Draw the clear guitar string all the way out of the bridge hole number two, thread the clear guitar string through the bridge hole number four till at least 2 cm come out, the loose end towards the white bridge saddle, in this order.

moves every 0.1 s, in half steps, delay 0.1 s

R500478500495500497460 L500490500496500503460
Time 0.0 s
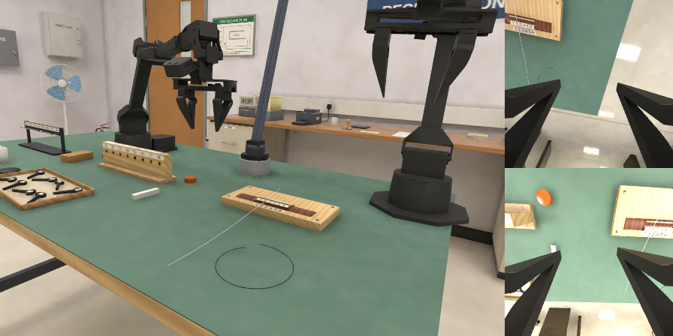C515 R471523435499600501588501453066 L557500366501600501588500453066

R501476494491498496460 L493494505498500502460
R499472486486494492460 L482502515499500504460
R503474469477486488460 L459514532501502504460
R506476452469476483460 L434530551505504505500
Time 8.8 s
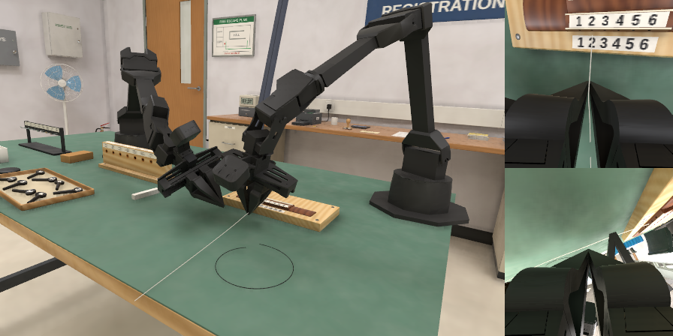C515 R488554397573552455567461563000 L501561401490597524578522441001

hold
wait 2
L495484493497500505500
L501478492495500507500
L506478491494500509500
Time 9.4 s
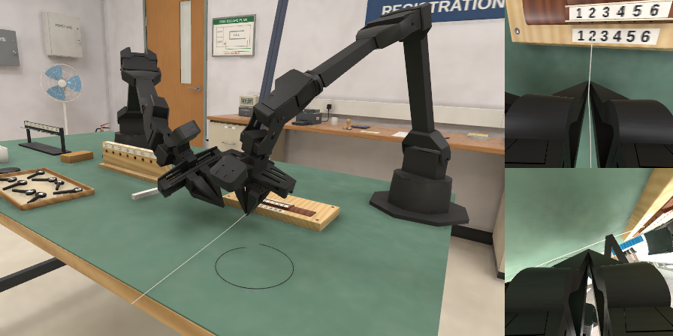C515 R488554397573552455567461563000 L501561400490597524578522441001

L512478490
L514476487492500510500
L514478487492500510500
L510478488
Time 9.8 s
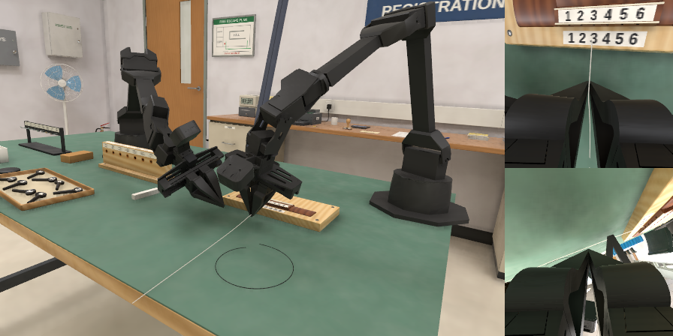C515 R488554397573552455567461563000 L503561399489597522577522440001

L506480491
L503480491495500507500
hold
hold
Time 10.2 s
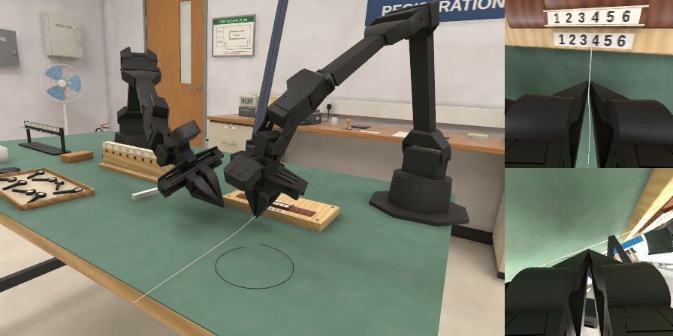C515 R488554397573552455567461563000 L505561398488597520577522440001

hold
L491480497497498507500
L491482497499498504500
L489482498
L491482497499498504500
hold
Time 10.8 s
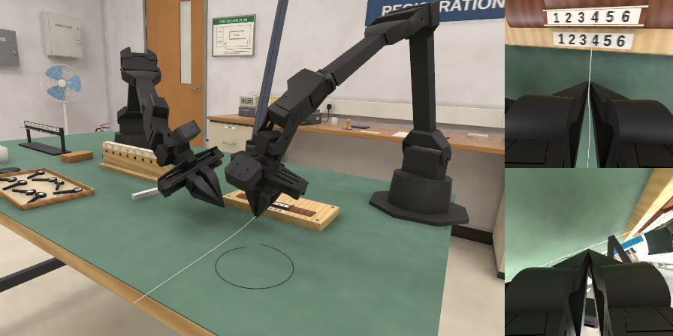C515 R488554397573551455567461563000 L505561398488597520578522441001

hold
L494482499499500504500
L498482502500502502500
L501482506502502500500
L503482506502502500500
L501482506502502500500
L501482504502502500500
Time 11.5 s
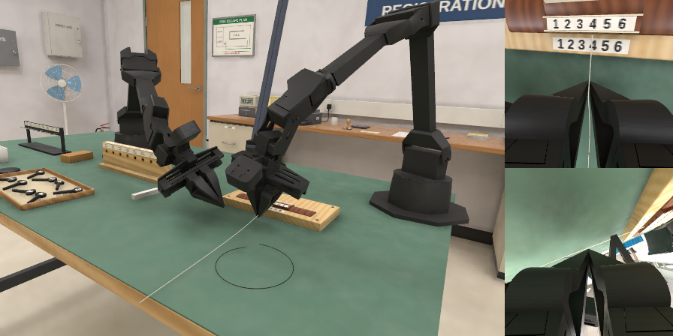C515 R488554397573551455567461563000 L506561399490597522578521441001

L499482504
hold
hold
hold
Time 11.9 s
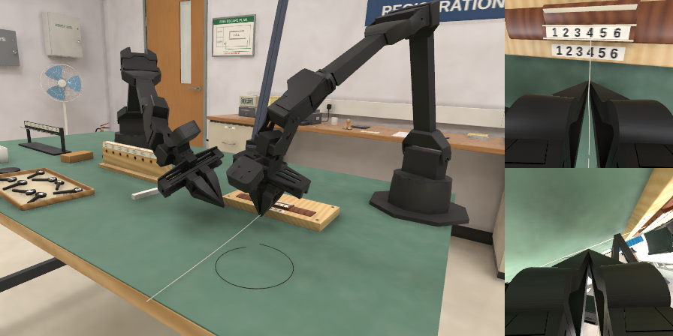C515 R488554397573551455567461563000 L507561400492597523578521441001

L494480501497500507500
L496476503495500507500
L500472510492500510500
L503470514490500510500
L504470520490500512500
L506470519490500512500
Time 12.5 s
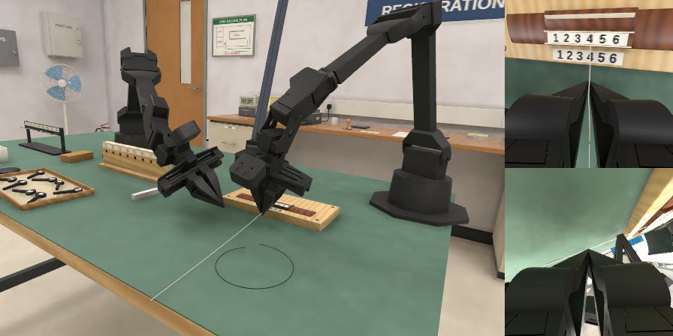C515 R488554397573551455567461563000 L508560401491597521578520440001

L506474519488498512500
L507478517488498510500
L508482519488500510500
L508484519490500510500
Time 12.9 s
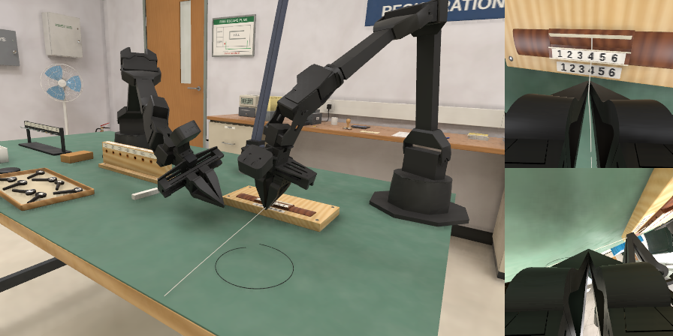C515 R488554397573551455567461563000 L510559404487598516578520440001

L505484515492500510500
L502484510494500509500
hold
L496482503
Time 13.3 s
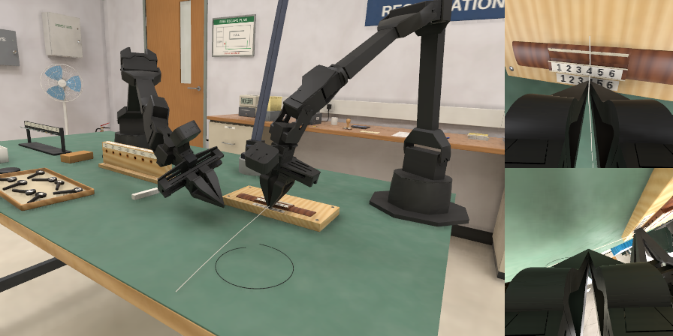C515 R488554397573551455567461563000 L512559407485598512577520439001

hold
hold
R499458496495500497533 L494482501497500507511
R494438499493500495500 L494478499497500507519
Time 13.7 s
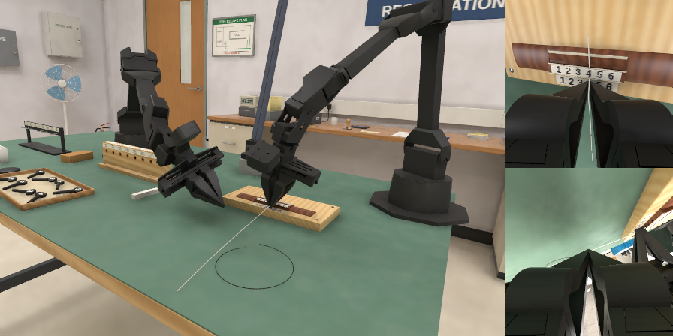C515 R488554397573551455567461563000 L512559407484598512577520439001

R487420504 L493462495
R477400508 L492442489497500507540
R471386509 L496416487497500507540
R468386512 L497394482497498509537
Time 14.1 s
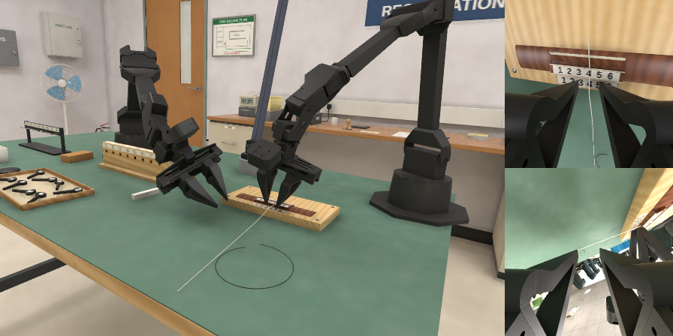C515 R487552399573552455567461563030 L513558408484598512577520439029

R468388514 L501380484
R472394513 L503380485
R475404511 L504392487
R481418508 L502412487
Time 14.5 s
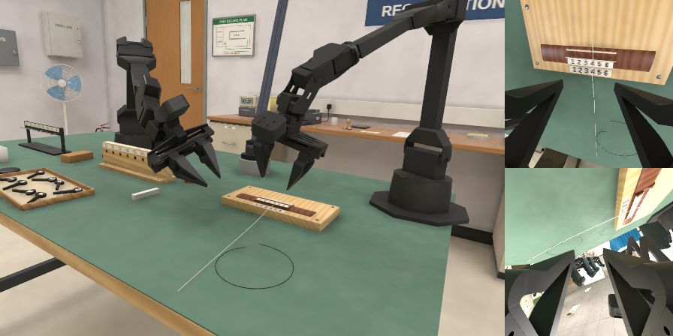C515 R482542402573551455567460563033 L514544406484598512577520440065

R489432504 L498436490495500507500
hold
hold
hold
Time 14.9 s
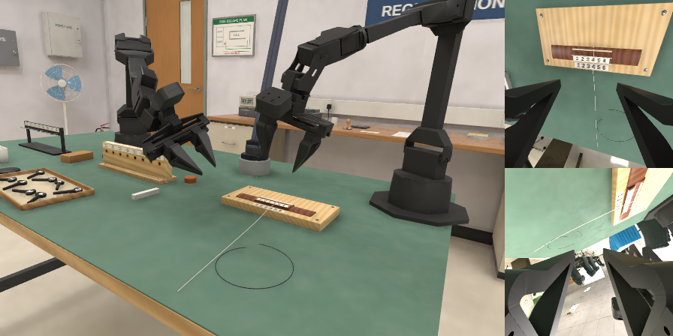C515 R480537403573551455567461563033 L515536405484598512577520439066

hold
hold
hold
hold
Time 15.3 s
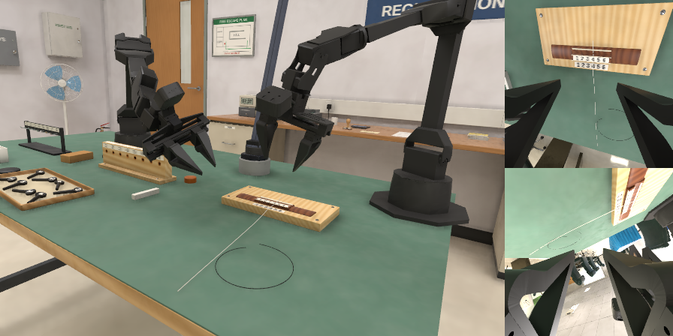C515 R480537403573551455567461563033 L515535405484598511577520439066

hold
hold
hold
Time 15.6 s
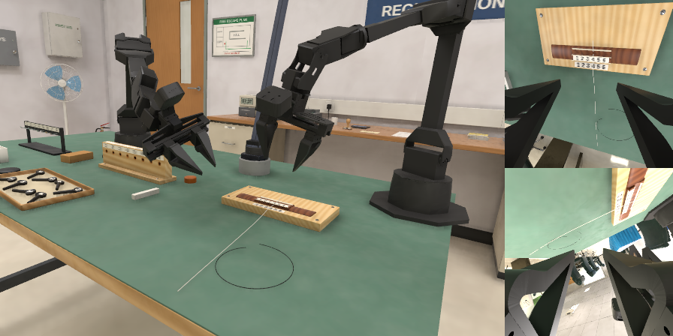C515 R480537403573551455567461563033 L515535405484598511577520439066

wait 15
L493476497
done
